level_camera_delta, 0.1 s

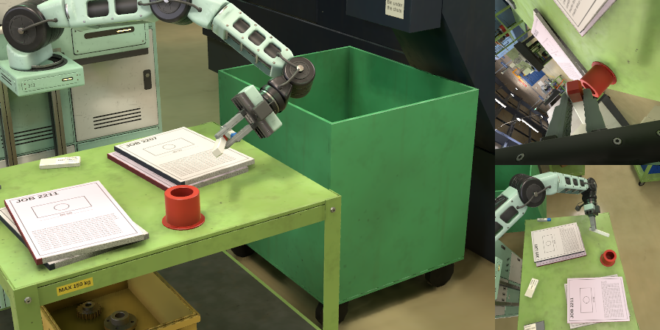R -64 636 1669, -74 45 -50, 58 80 -13, 17. Camera 1645, -1 39 92, 100 2 0

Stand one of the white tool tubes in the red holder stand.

R493484496514474529483
